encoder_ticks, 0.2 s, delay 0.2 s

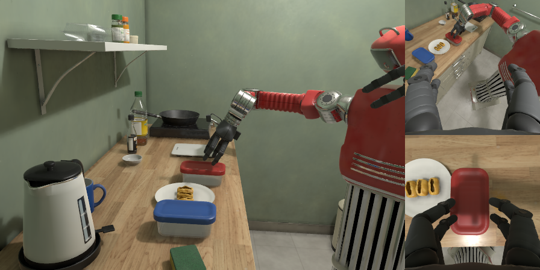R joints 45 86 -36 126 -117 93 -8, 431 -490 106, 33 -33 -89, -71 -71 0, 61, tips 18 -39 147, 18 38 147, -18 44 148, -18 -39 147. L joints 88 27 -31 90 -58 103 -108, 429 71 420, -25 -76 -60, -97 22 12, 126, tips 18 74 147, 18 -74 147, -18 -74 147, -18 74 147. Torso joints 436. Camera 1186 282 494, -65 -71 -27, -74 67 4
2556,3025,1642,3487,721,3106,1956,61,18,-39,147,18,38,147,-18,44,148,-18,-39,147,3055,2352,1692,3068,1387,3218,820,126,18,74,147,18,-74,147,-18,-74,147,-18,74,147,436

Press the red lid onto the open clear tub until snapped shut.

2581,2963,1649,3325,687,3092,1823,61,18,-39,146,18,39,146,-18,39,147,-18,-39,146,3054,2352,1692,3068,1387,3218,820,126,18,74,147,18,-74,147,-18,-74,147,-18,74,147,437
